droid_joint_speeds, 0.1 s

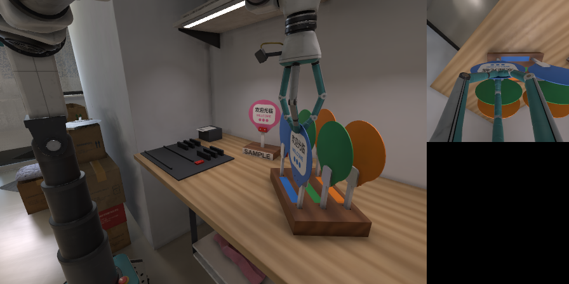R joints 74 87 -68 109 87 -94 6, 453 -570 1088, 6 -5 -100, 97 25 4, 0, tips 0 -4 199, 4 3 199, -6 4 199. Torso joints 453. Base. Camera 5 -786 1209, 61 73 -31, 76 -65 -4

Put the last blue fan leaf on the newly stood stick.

[0.01, -0.05, 0.01, -0.07, -0.01, -0.02, -0.02, 0.94, 0.000, 0.000, 0.000, 0.000, 0.000, 0.000, 0.000, 0.000, 0.000, 0.000, 0.000, 0.000, 0.00]
